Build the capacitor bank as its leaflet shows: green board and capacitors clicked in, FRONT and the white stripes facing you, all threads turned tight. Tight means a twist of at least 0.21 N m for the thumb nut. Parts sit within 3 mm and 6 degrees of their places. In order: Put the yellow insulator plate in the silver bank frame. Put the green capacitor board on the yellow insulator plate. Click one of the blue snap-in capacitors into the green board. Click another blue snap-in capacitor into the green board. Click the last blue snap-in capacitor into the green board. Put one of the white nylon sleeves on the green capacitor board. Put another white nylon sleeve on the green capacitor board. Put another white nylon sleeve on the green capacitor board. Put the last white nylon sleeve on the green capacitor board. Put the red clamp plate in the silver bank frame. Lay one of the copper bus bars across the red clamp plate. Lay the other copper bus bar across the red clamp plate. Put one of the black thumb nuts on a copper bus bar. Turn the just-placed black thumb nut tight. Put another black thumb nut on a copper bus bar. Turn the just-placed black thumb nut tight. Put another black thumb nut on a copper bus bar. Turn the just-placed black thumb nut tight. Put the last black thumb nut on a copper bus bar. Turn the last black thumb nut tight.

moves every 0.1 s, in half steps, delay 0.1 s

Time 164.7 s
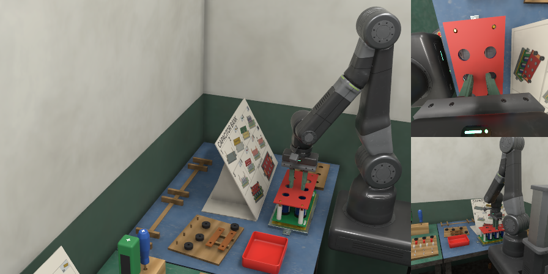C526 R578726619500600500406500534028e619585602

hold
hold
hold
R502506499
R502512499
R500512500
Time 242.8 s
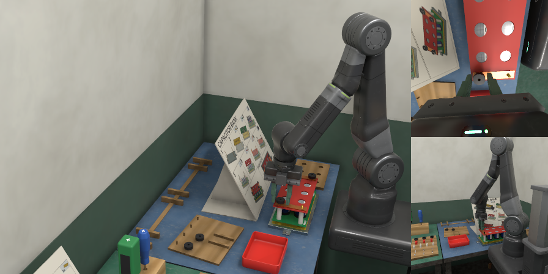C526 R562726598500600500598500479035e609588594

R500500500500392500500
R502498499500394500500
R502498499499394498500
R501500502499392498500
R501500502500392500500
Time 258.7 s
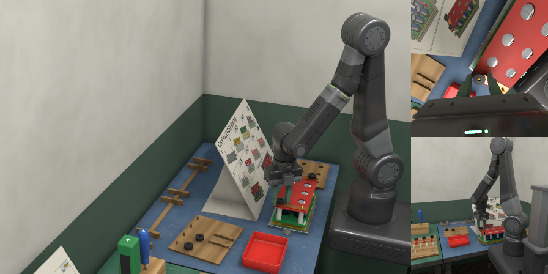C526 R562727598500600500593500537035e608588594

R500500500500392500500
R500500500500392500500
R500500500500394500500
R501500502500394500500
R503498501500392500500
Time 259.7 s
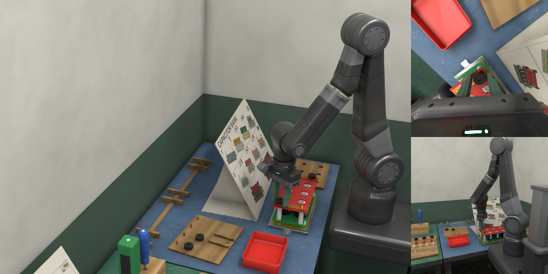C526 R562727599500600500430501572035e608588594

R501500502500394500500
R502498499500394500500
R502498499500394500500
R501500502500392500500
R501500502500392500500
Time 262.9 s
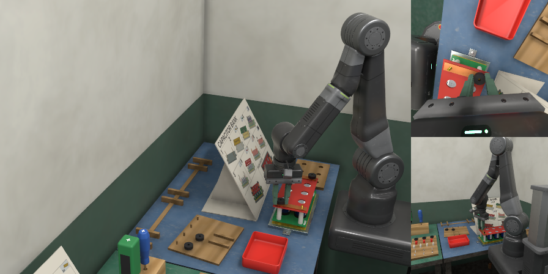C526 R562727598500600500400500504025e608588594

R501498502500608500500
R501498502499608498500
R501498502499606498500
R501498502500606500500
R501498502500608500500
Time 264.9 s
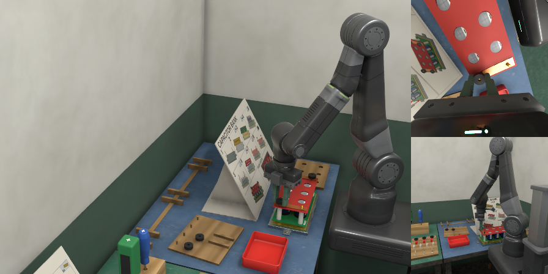C526 R562727598500600500568500427025e608588594

R501498502500524500500
R503498501500504500500
R500500500500492500500
R500500500500456500500
R500500500500418500500
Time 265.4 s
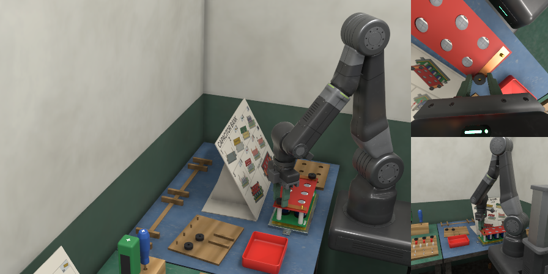C526 R562727599500600500546500411035e608588594

R503500501500400500500
R503500501500396500500
R500500500500396500500
R500498500500396500500
R500498500500396500500
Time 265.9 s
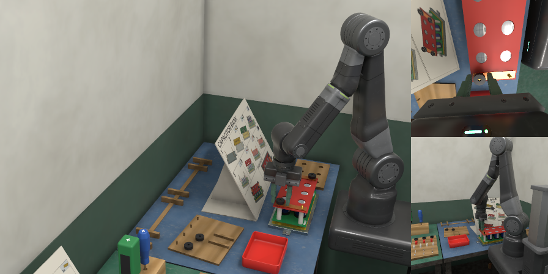C526 R562727599500600500597500477035e608588594

R503500501500396500500
R503500501500396500500
R500500500500394500500
R500500500500394500500
R500500500500396500500
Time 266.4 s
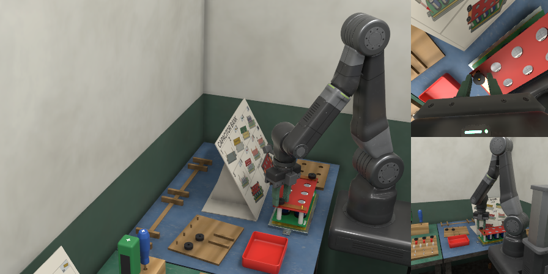C526 R562727599500600500575500567035e608588594

R501498502500396500500
R501498502500396500500
R503500501500396500500
R502500499500396500500
R500500500500396500500
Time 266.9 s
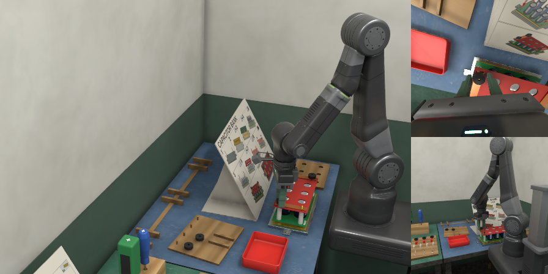C526 R562727599500600500488500599035e608588594

R500498500500396500500
R501498502500396500500
R501500502500396500500
R500500500500394500500
R500500500500402500500
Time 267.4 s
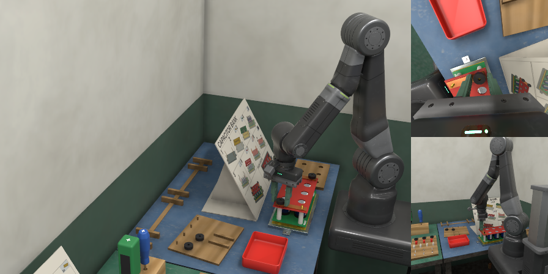C526 R562727599500600500412500548035e608588594

R503500501500438500500
R503500501
hold
R500498500500500500465
hold
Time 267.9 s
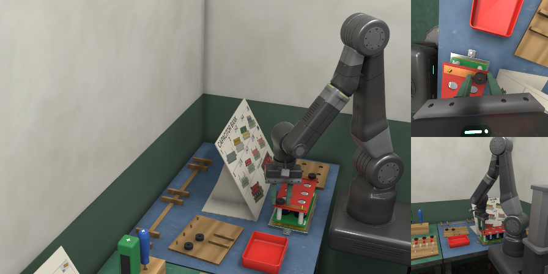C526 R562727599500600500400500503035e608588594

hold
hold
hold
hold
R501500502500546500500
R501500502500592500500
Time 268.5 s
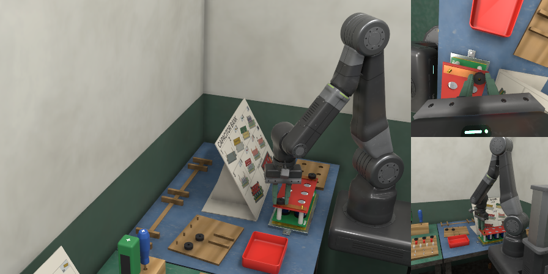C526 R562727599500600500400500506027e608588594

R501500502500612500500
R501500502500612500500
R501500502500612500500
R501500502500614500500
R501500502500614500500
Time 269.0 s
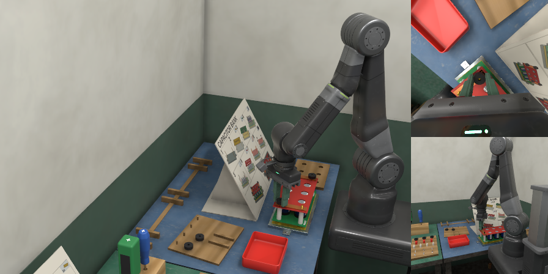C526 R562727598500600500452500588027e608588594

R501500502500612500500
R501500502500612500500
R501500502500614500500
R501500502500614500500
R501500502500612500500
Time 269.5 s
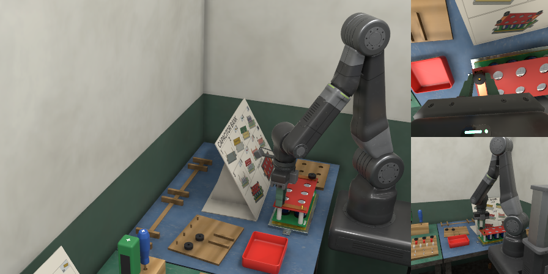C526 R562727598500600500552500586027e608588594

R501500502500612500500
R501500502500614500500
R501500502500614500500
R501500502500606500500
R501500502500568500500
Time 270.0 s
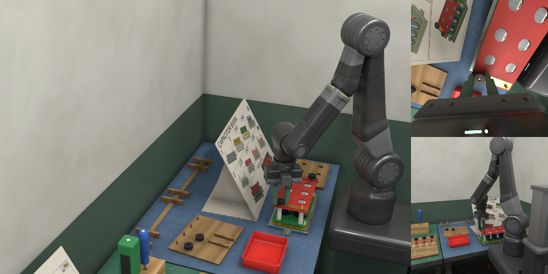C526 R562727599500600500600500501025e608588594

R500500500500528500500
hold
hold
R500500500500504500510
hold
hold
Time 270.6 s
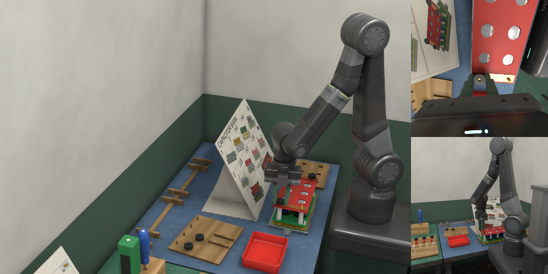C526 R562727599500600500598500481025e608588594

hold
hold
hold
R503478501500498500500
R495458498500492500505
R463458485498468501500
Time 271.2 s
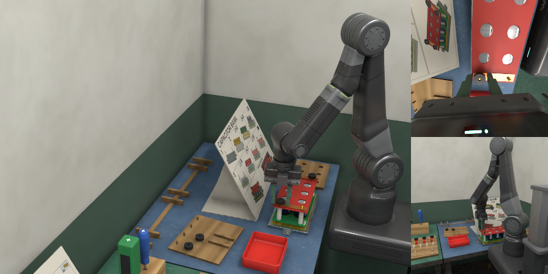C526 R562725599500600500598500481035e609588595

R427474473500442500500
R403494466500428500500
R398506464500424500500
R400514463500422500500
R400518463500422500500
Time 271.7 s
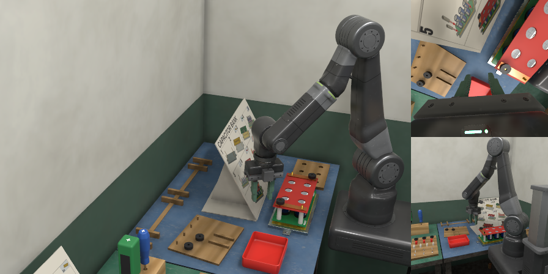C526 R543720592500600500595500530040e602590592

R400522463500424500500
R403524464498424501500
R403526464498422501500
R405530466501422502500
R410536466501426502500
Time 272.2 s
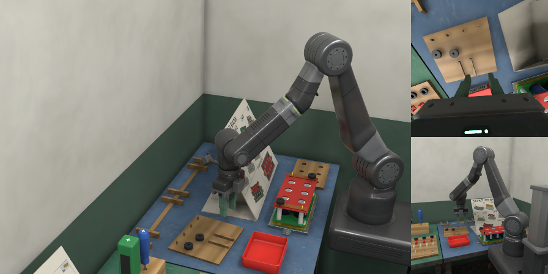C526 R516726582501600500552500585040e580601585

R420538471498432501500
R444538479498448501500
R469534490499468503500
R490520495501486502500
hold
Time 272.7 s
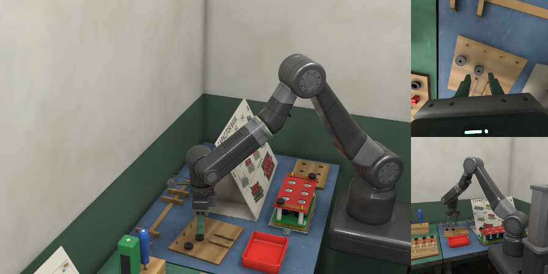C526 R498736575500600500502500600040e565614580

hold
hold
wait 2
R503496501
hold
hold
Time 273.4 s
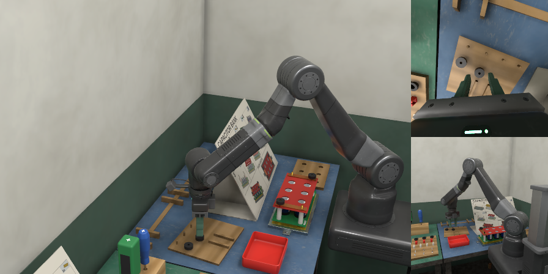C526 R498737575500600500500500600040e564614579

hold
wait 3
R503512501
R503528501
R503534501
R503532501
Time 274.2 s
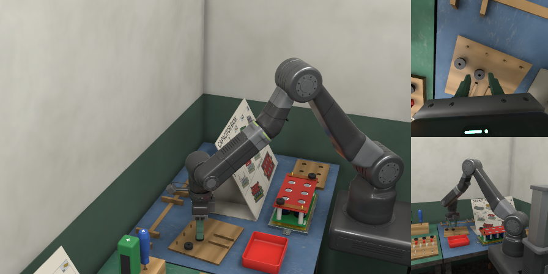C526 R498741575500600500500500600040e563616579

R503520501
R503510501
R503504501
hold
hold
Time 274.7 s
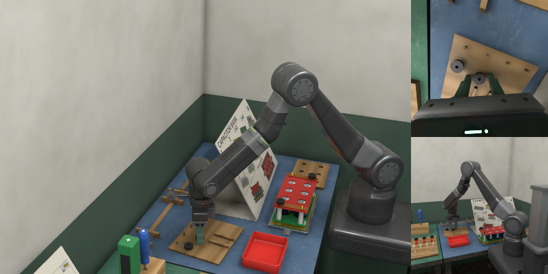C526 R498746575500600500500500600040e560618578

R502498499498498501460
hold
R501498502500500500500
hold
hold
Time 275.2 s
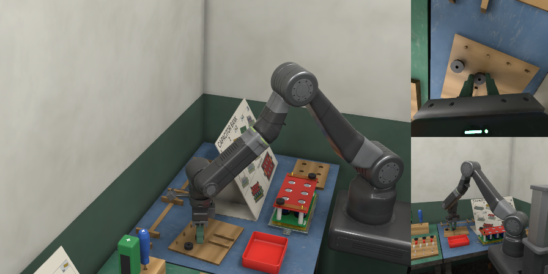C526 R498746575500600500500500600026e560618578

hold
R503480501
R505460502
R523438511
R541426521500498500500
R563422533500486500500
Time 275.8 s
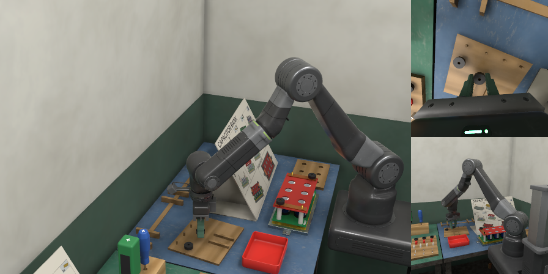C526 R499738576500600500500500600026e565614580

R578428542500470500500
R587438550500446500500
R589448554500422500500
R589454555500412500500
R590458562502410499500
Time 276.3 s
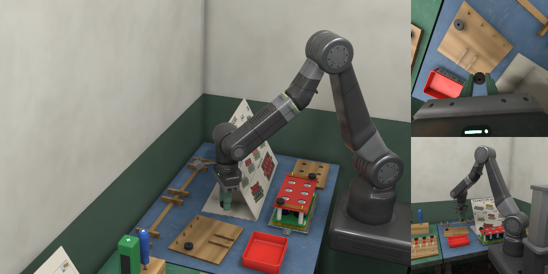C526 R519721587499600499462500593026e586597588

R588460569502410499500
R583462573501410497500
R580466576501410497500
R578470578502408499500
R579474580500408500500
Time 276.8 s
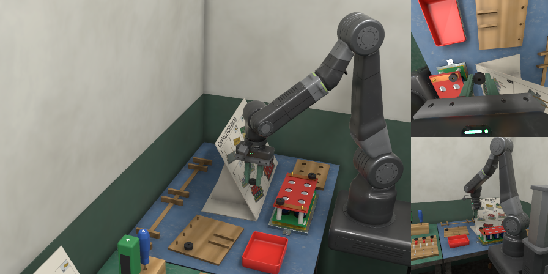C526 R541711605500600500406500535026e608588598

R580478582500410500500
R579490585502410499500
R577500585502410499500
R574516584502410499500
R572530583502414499500
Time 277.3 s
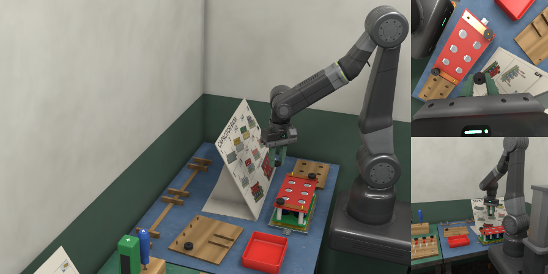C526 R562707626500600499411499454026e625585603

R564544579502438499500
R554554570502466499500
R536554549502486499500
R520546527
R508526510
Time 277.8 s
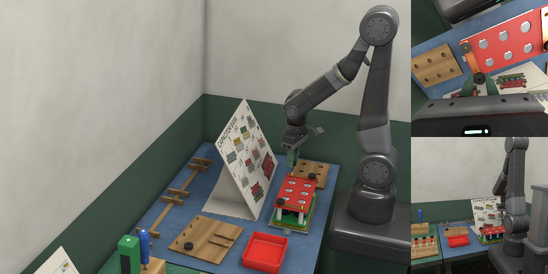C526 R578718644500600499442500419026e620585609

hold
hold
R500500500
hold
R498506501
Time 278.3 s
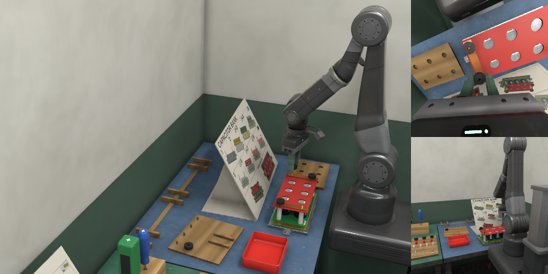C526 R579721646500600500442500419026e617586611

R497512499
R497514499
R500514500
R502516499
R502516499
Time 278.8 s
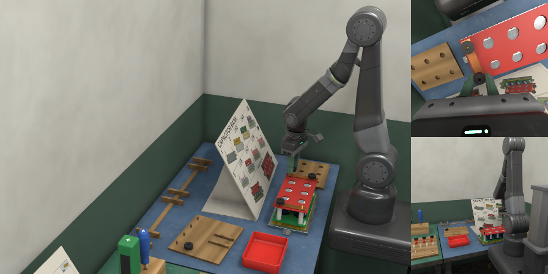C526 R578724646500600500442500419026e614587612

R500510500
hold
hold
R500502500500542500500
R501502502500586500500
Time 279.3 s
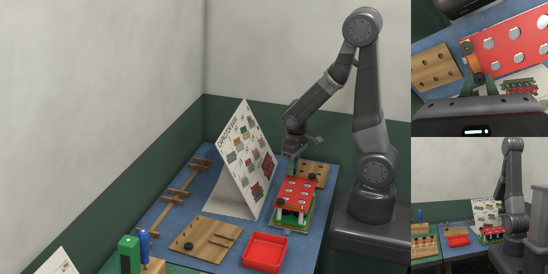C526 R579726646500600500442500419026e611587613

R501502502500606500500
R501502502500608500500
R500502500500610500500
R500502500500610500500
R500502500500608500500
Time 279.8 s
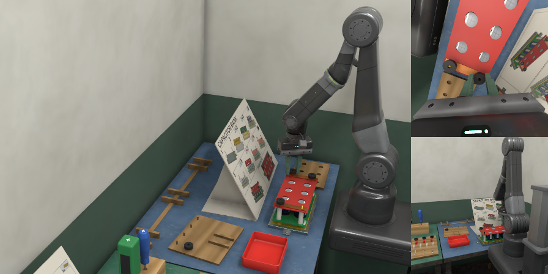C526 R579726646500600500400500494026e612587613

R500502500500608500500
R500502500500608500500
R500502500500608500500
R500502500500608500500
R500502500500608500500
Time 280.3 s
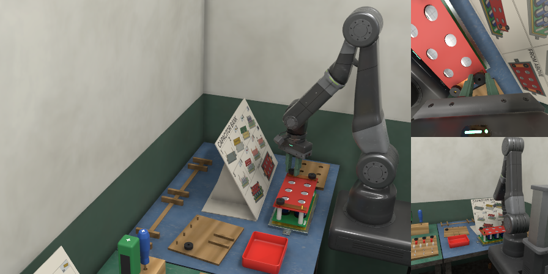C526 R579726646500600500439500579026e612587613

R500502500500608500500
R500502500500610500500
R500502500498610501500
R500502500498608501500
R500502500500608500500
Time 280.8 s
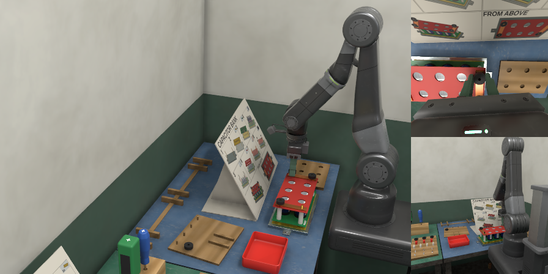C526 R579726645500600500533500595026e612587613

R500502500500608500500
R500502500500608500500
R500502500500608500500
R500502500500608500500
R500502500500610500500
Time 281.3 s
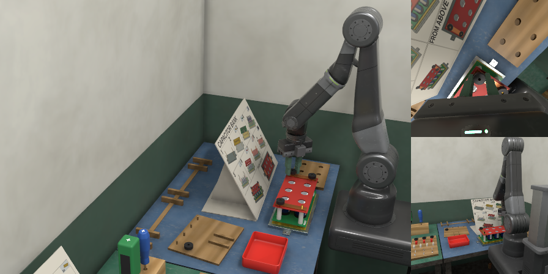C526 R579726645500600500597500526026e612587613

R500502500500610500500
R501502502500608500500
R501502502500608500500
R501502502500608500500
R501502502501608502500
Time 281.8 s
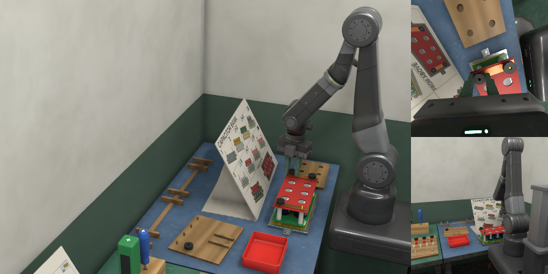C526 R579726645500600500575500434026e611587613

R501502502500608500500
R501502502500610500500
R501502502500602500510
R501502502500564500509
R500502500502526499500
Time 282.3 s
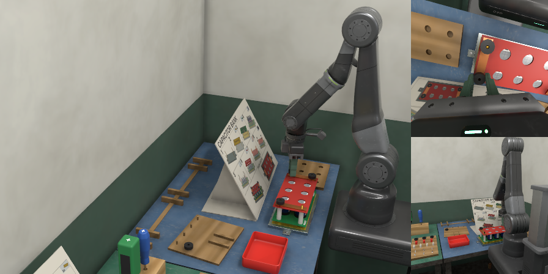C526 R579726646500600500488500401026e611587613

hold
R500502500500500500500
hold
R502500499500492500500
R502500499500456500500
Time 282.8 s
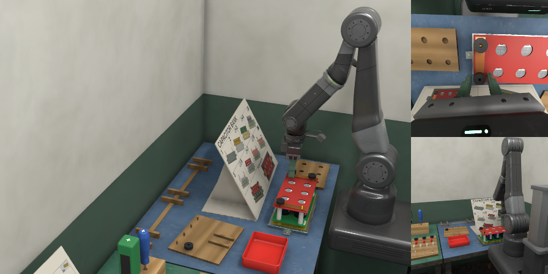C526 R578727646500600500477500403035e611588613

R502498499500418500500
R500498500500398500500
R500500500500394500500
R500500500500392500500
R502500499500392500500
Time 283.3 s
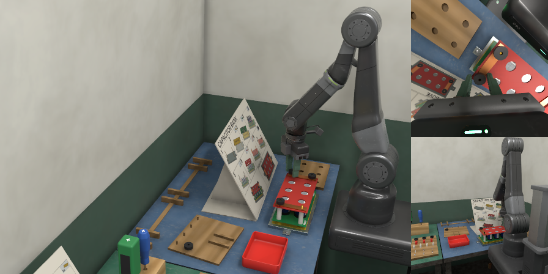C526 R578727646500600500545500411035e611588613

R502498499500394500500
R500498500500394500500
R500500500500392500500
R500500500500392500500
R502500499500394500500
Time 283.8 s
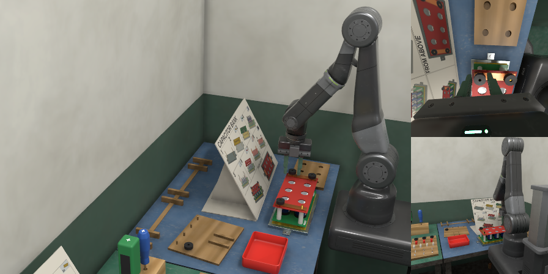C526 R579726646500600500599500489035e611587613

R502498499500394500500
R502500499500394500500
R500500500500392500500
R499500498500392500500
R499498498500394500500
